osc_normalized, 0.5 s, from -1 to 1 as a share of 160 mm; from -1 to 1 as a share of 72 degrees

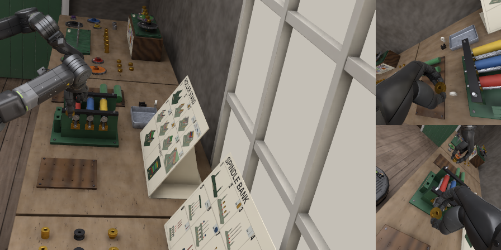R 539 -181 161, 1 -1 -100, 0 100 -1, 22, tips 15 28 124, 24 65 125, 6 65 125, -10 43 56, -22 42 51. L 538 143 161, 0 0 -100, -91 -40 0, 21, tips 16 -30 124, 24 -66 125, 7 -66 124, -10 -43 56, -22 -42 51. Base. Camera 559 -1701 918, 22 87 -45, 97 -17 15

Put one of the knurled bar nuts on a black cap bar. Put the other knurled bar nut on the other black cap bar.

[-0.085, 0.519, 0.029, 0.000, 0.008, -0.006, 0.87, 0.000, 0.000, 0.000, 0.000, 0.000, 0.000, 0.000, 0.000, 0.000, 0.000, 0.000, 0.000, 0.000, 0.000, 0.000, -0.082, -0.407, 0.021, -0.004, -0.005, 0.069, 0.87, 0.001, -0.013, -0.007, 0.000, 0.006, -0.001, -0.004, 0.006, 0.000, 0.000, 0.000, 0.000, 0.000, 0.000, 0.000, 0.000, 0.000, 0.000]
